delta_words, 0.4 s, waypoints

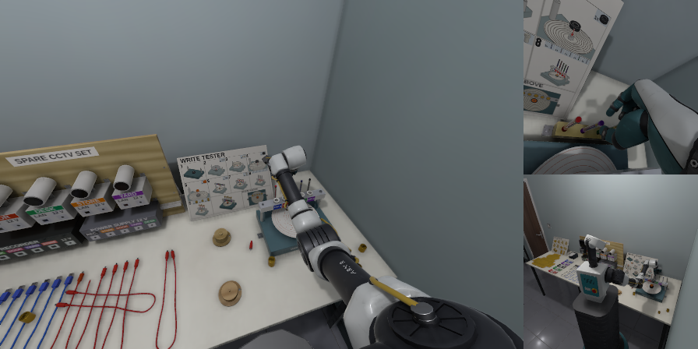R 108 565 669, 0 100 0, 6 0 100, 9, tips 15 30 124, 15 64 126, 6 44 74, -10 41 66, -21 39 59. Base. Camera 736, 0 62 78, 100 0 0

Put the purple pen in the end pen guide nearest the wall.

R down 30 tipaway 0 open 1t500500500i500500499m500499500r500500500l500500499 B500500500
